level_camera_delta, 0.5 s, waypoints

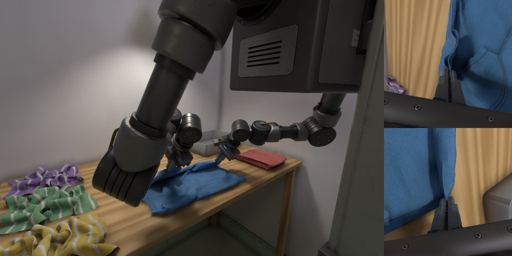R 135 344 868, -35 83 44, -52 -56 65, 3. L -77 295 673, -36 82 45, 51 57 -65, 2. Base. Camera 391, 0 21 98, 100 -2 0

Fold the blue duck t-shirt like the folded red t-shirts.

R512509487511500509503 L527531463510500507498 B500500500
